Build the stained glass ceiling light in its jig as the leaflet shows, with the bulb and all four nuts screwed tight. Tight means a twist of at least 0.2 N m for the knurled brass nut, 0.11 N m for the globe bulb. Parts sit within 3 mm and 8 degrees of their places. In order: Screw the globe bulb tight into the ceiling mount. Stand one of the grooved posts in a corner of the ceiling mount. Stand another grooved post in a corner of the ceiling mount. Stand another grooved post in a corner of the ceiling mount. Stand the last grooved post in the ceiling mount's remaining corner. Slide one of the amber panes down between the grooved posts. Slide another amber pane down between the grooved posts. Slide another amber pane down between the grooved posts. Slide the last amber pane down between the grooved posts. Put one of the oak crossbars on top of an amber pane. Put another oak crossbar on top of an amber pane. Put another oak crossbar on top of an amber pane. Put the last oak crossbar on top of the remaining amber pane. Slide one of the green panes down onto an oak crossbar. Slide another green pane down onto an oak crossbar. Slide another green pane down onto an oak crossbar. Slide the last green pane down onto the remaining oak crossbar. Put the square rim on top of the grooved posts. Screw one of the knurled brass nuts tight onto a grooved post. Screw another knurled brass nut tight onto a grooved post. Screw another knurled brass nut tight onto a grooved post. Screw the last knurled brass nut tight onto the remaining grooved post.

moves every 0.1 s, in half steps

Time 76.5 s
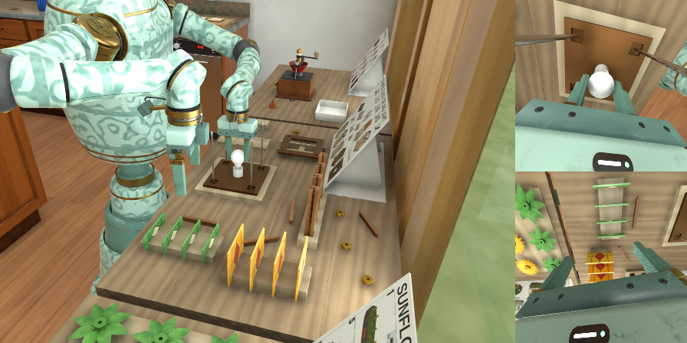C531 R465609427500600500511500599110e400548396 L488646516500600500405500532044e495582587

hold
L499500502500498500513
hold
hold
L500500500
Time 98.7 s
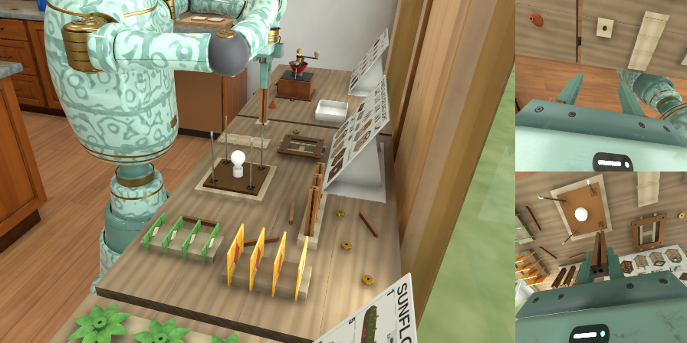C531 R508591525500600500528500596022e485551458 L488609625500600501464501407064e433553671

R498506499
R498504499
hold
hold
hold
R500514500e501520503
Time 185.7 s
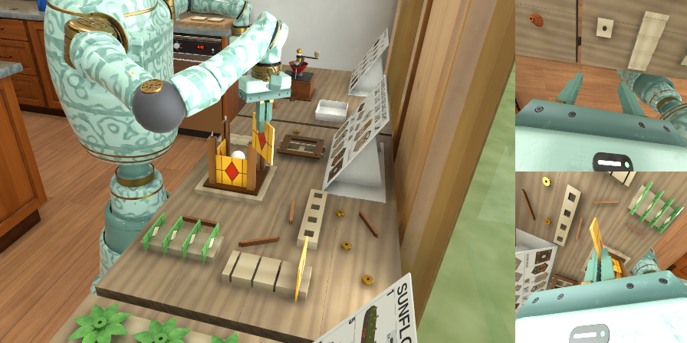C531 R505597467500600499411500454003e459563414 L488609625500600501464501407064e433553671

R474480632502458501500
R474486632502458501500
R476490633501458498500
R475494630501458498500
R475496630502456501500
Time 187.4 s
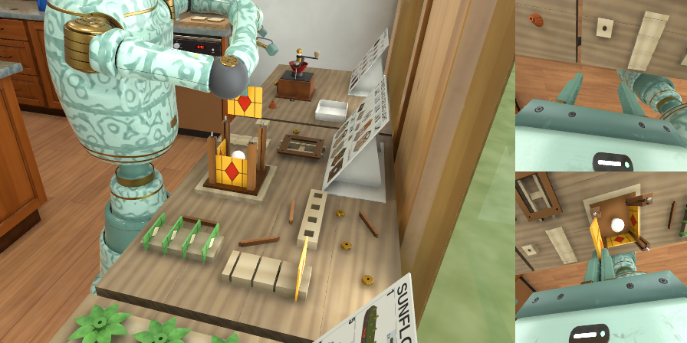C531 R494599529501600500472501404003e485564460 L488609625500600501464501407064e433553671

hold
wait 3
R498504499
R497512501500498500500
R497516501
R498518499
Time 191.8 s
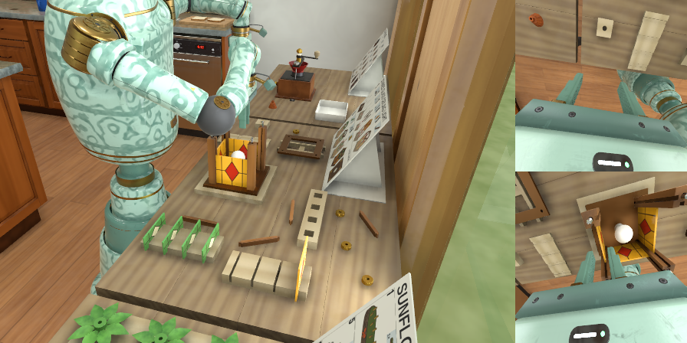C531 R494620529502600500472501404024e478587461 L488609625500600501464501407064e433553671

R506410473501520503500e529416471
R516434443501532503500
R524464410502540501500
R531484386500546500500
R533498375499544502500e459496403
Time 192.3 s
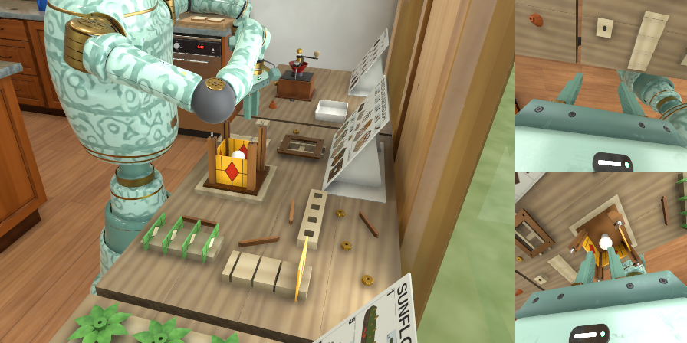C531 R500608507501600500442501419024e478572443 L488609625500600500464501407064e433553671

R534508374499542502500
R535518376499540502500
R535520376500538500500
R532524377500538500500e443516438
R532526377498538499500e445518449
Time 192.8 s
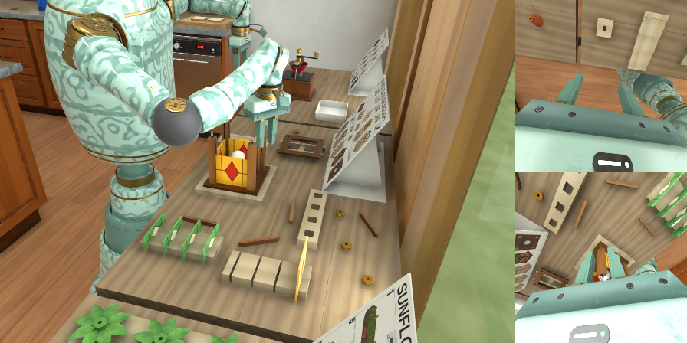C531 R508613477500600501418501443024e463574421 L488609625500600500464501407064e433553671

R532530380498538499500
R532530380500536500500
R534532378500536500500
R534534378498538499500
R532536380498538499500
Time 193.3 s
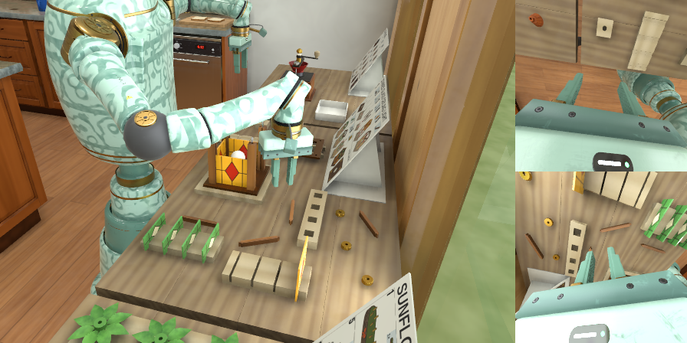C531 R518623440500600501402500479024e452577413 L488609625500600500464501407064e433553671

R531538381498538499500
R533538382498540499500
R531540389498542499500
R526536404498540499500
R520530427497534498500
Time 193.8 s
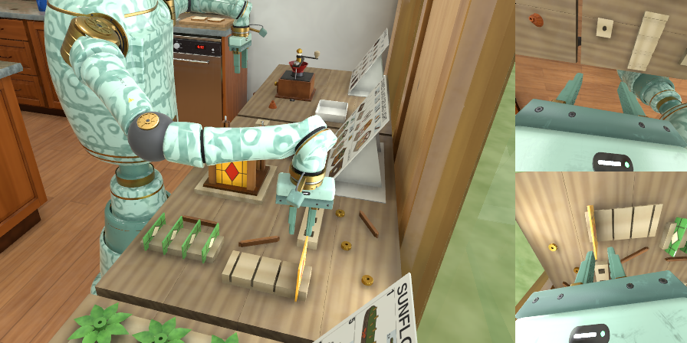C531 R526633410499600501401499517024e453579414 L488609625500600501464501407064e433553671

R513526456497526498500
R508520481498518499500
R503510495498508499500
hold
hold
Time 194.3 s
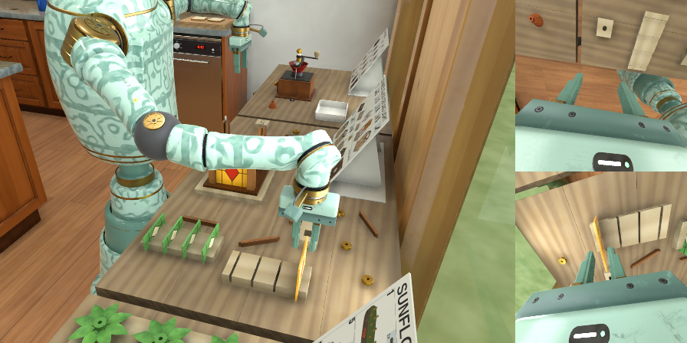C531 R527637406500600500404500527024e455579416 L488609625500600501464501407064e433553671

hold
hold
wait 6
R500510500
R500522500
R500532500
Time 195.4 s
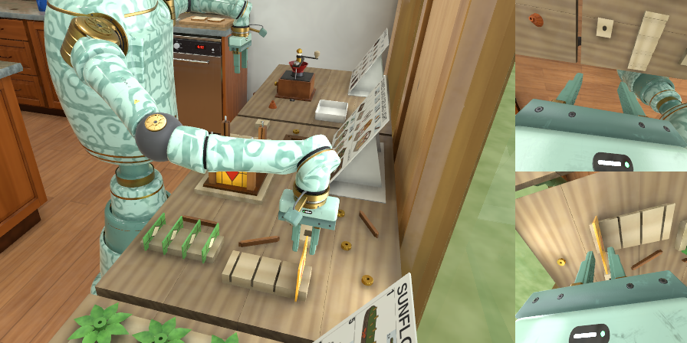C531 R527639406500600500404500527024e456580417 L488609625500600501464501407064e433553671

R500540500
R500536500
R502526501
R500512500
hold
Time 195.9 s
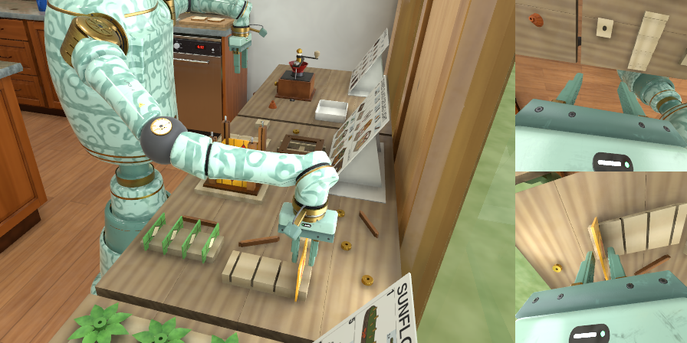C531 R527647406500600500404500527024e457583420 L488609625500600501464501407064e433553671

hold
hold
R500500500500500500476
hold
hold
hold
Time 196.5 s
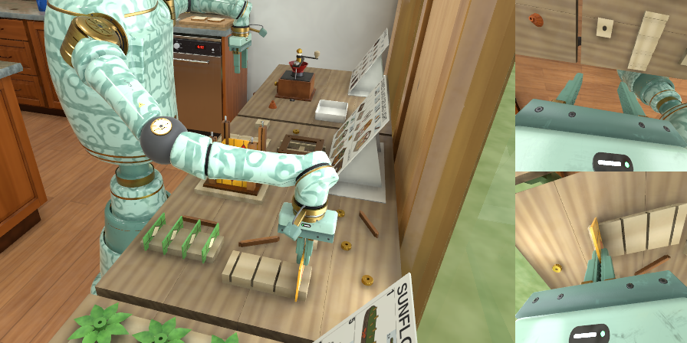C531 R527648406500600500404500527003e457583420 L488609625500600501464501407064e433553671

hold
hold
R500482500
R499460502
R498432511
R494412527
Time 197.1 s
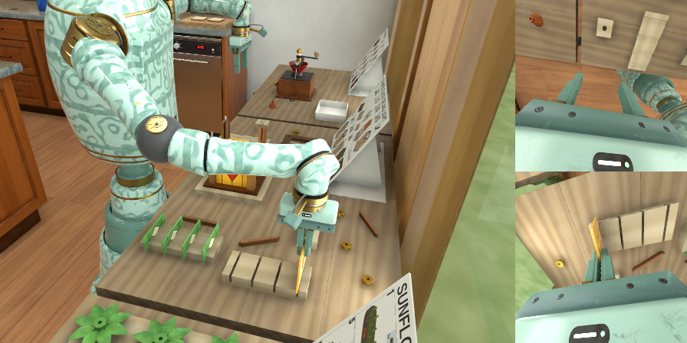C531 R527639407500600499404500527003e455581417 L488609625500600501464501407064e433553671

R487404556
R480410583502500501500
R478420601
R474430610
R474436615
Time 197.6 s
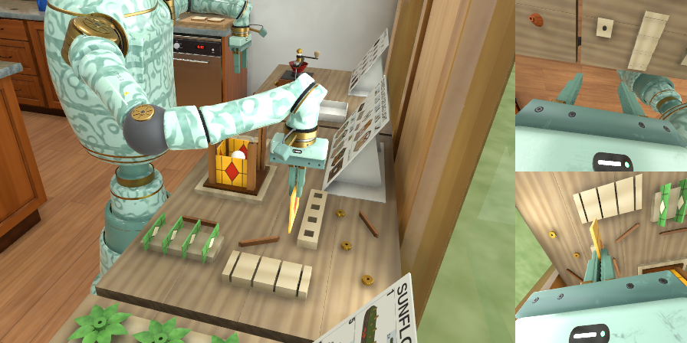C531 R522616430501600499404501527003e452573412 L488609625500600501464501407064e433553671

R474440618
R473446619502500504500
R471450623
R473454624
R471458625
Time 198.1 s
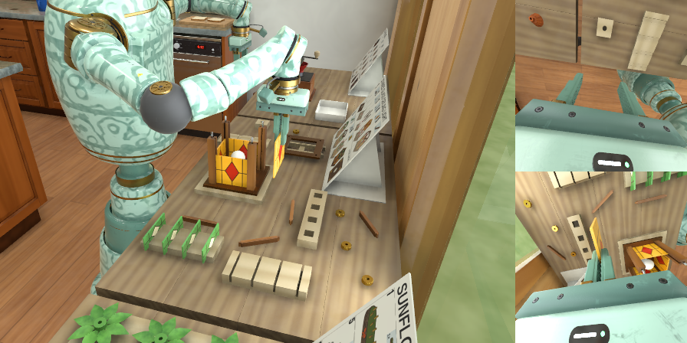C531 R515602462500600500404501527003e461564416 L488609625500600501464501407064e433553671

R471462625e553468550
R470464627e555470561
R471470630e556468571
R470478627e553470576
R474494615500500500500e546484579
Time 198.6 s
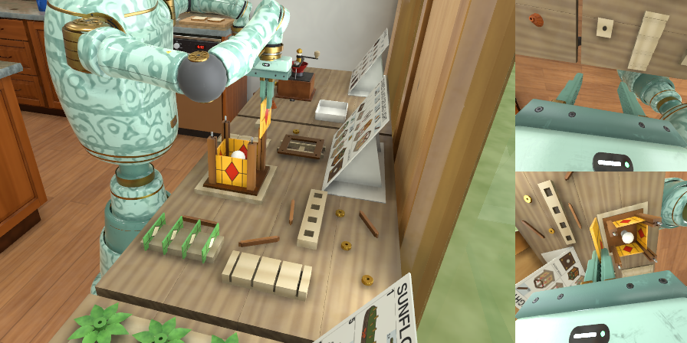C531 R507594497500600500404500527003e476555433 L488609625500600501464501407064e433553671

R478508598
R486520560
R493526524
R498518506
hold
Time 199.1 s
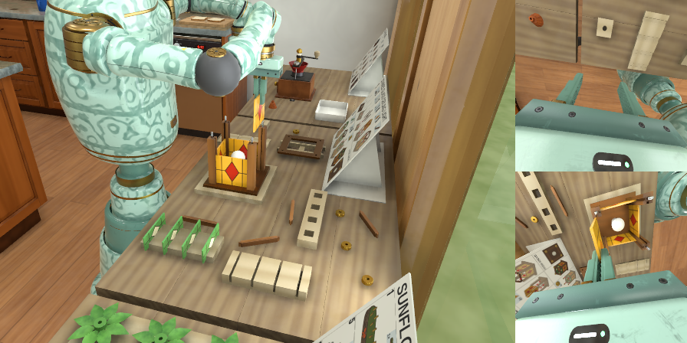C531 R504599511500600500404500527003e481557444 L488609625500600501464501407064e433553671

hold
hold
hold
hold
hold
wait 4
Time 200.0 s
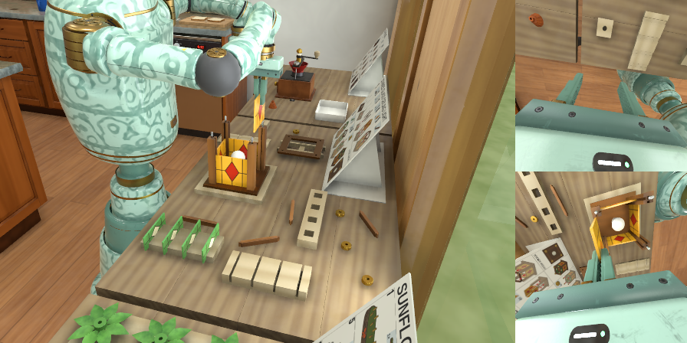C531 R504599511500600500404500527003e481557444 L488609625500600501464501407064e433553671

R496504499
R492512497
R495518497
R498522499
R500522500
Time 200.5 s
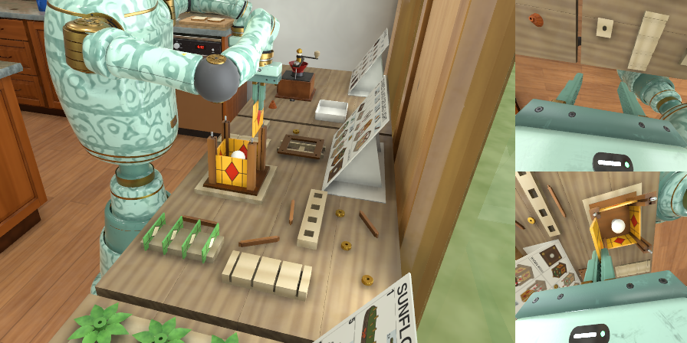C531 R504603511500600500404500527003e481560443 L488609625500600501464501407064e433553671

R500520500
R498516499
R498510499
R500510500
R500510500
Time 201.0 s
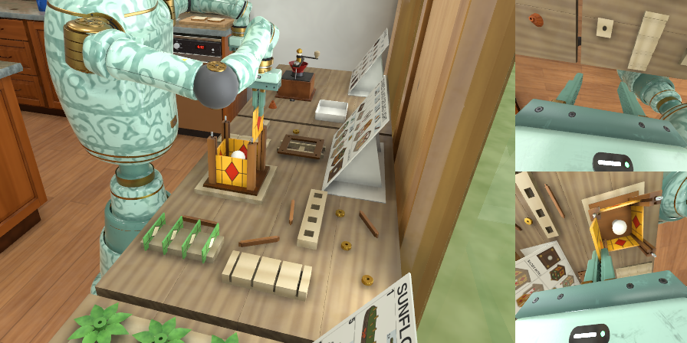C531 R504607511500600500404500527003e480563443 L488609625500600501464501407064e433553671

hold
hold
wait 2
R500514500e498520503
R498532499
R498554499
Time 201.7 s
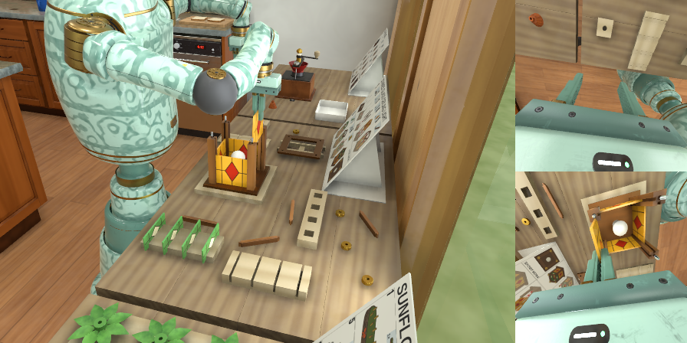C531 R504611511500600500404500527003e479568443 L488609625500600500464501407064e433553671

R498568499
R498576499
R498578499498498499500e479562506
R498578499e477562509
R498576499e476556508
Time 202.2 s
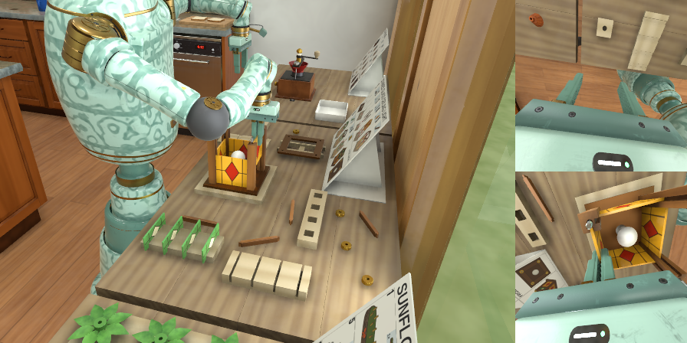C531 R504632511500600500404500527003e474584444 L488609625500600500464501407064e433553671

R499562497
R499546497
R499530497
R499518497
R499508497
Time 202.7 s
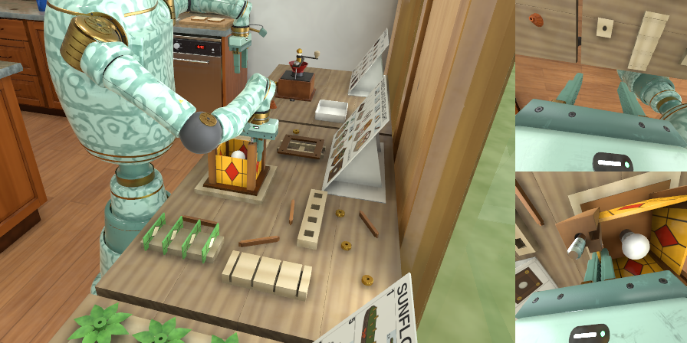C531 R504643511501600501404500527003e471591446 L488609625500600500464501407064e433553671

hold
hold
R499508497500500500521
hold
hold
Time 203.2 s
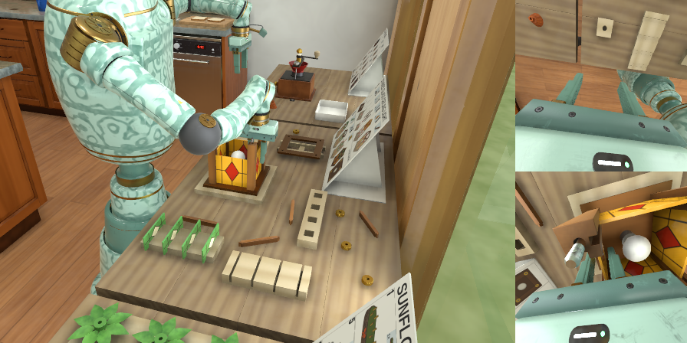C531 R503644511500600501404500527024e470592445 L488609625500600500464501407064e433553671

hold
hold
hold
hold
R500482500
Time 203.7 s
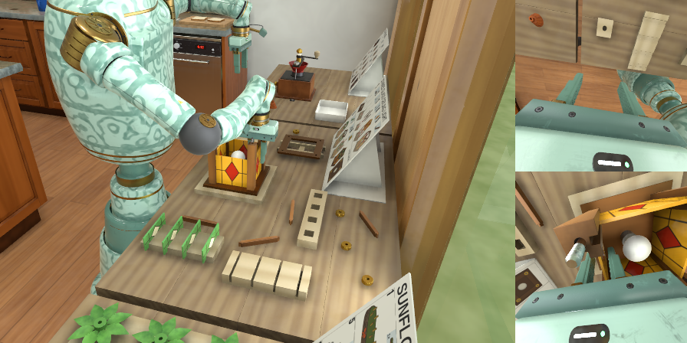C531 R504644511501600501404500527024e470592446 L488609625500600501464501407064e433553671

R499458502
R499424502
R500398500
R500396500
R501410498e522438496
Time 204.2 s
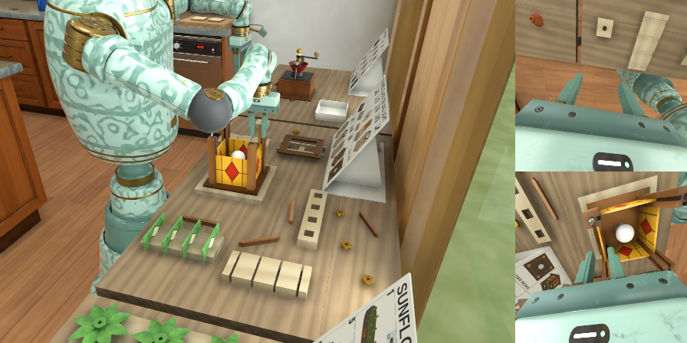C531 R504621511501600501404501527024e477577443 L488609625500600501464501407064e433553671

R506438487
R520462470499498502497
R540472440499494502500
R558478414500492500500
R568498399502492501500
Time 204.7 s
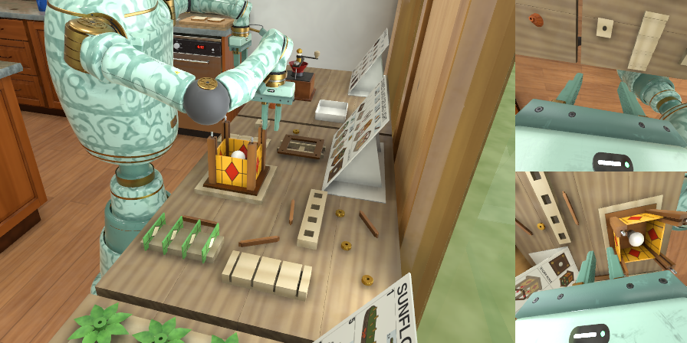C531 R514612495500600500402500522021e476570436 L488609625500600500464501407064e433553671

R571524394500492500500e474530471
R562562407498492499500e473554487
R548594424498494499497e476566501
R533614447498496499500e475572512
R521626468498496499500
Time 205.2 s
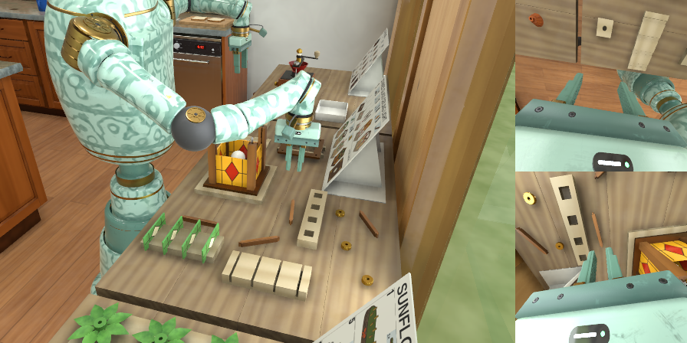C531 R528634475499600500401499516018e469583434 L488609625500600501464501407064e433553671

R511624483
R502612494
R498582499
R499552502
R501524503
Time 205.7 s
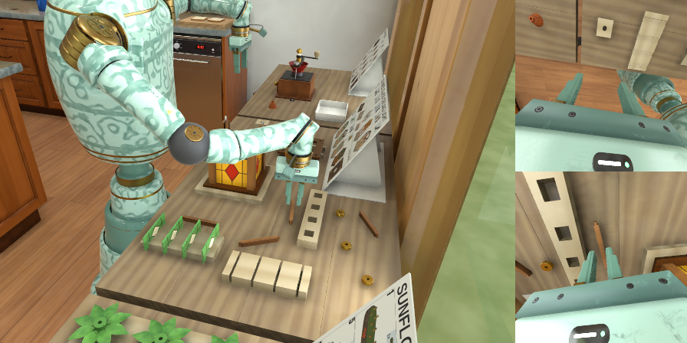C531 R529657473499600500401499516018e465595440 L488609625500600501464501407064e433553671

R499508502499500497500
hold
hold
hold
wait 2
R499506502
